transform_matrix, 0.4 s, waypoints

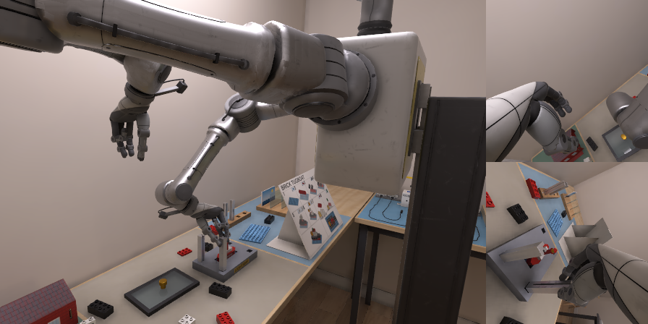R 460 -9 933, -57 -5 -82, 2 -100 5, 13, tips 16 37 135, 26 66 137, 7 66 138, -11 41 63. L 543 241 1248, -1 0 -100, -100 10 0, 47, tips 13 -19 134, 26 -82 136, 7 -83 136, -11 -43 71. Base. Camera -82 701 1387, 54 -82 -21, -83 -55 2
right matrix: 0.819 0.019 -0.574 0.460 -0.013 -0.999 -0.052 -0.009 -0.574 0.050 -0.818 0.933; gripper: 0.013; thumb: 0.016 0.037 0.135; index: 0.026 0.066 0.137; middle: 0.007 0.066 0.138; ring: -0.011 0.041 0.063
left matrix: -0.099 -0.995 -0.005 0.543 -0.995 0.099 -0.002 0.241 0.003 0.005 -1.000 1.248; gripper: 0.047; thumb: 0.013 -0.019 0.134; index: 0.026 -0.082 0.136; middle: 0.007 -0.083 0.136; ring: -0.011 -0.043 0.071
base: 0.000 0.000 0.000

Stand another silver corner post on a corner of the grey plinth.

right matrix: 0.819 0.019 -0.574 0.459 -0.013 -0.999 -0.051 -0.010 -0.574 0.049 -0.818 0.928; gripper: 0.000; thumb: 0.020 0.055 0.129; index: 0.025 0.058 0.135; middle: 0.007 0.057 0.135
left matrix: -0.099 -0.995 -0.005 0.543 -0.995 0.099 -0.001 0.241 0.001 0.005 -1.000 1.248; middle: 0.007 -0.084 0.136
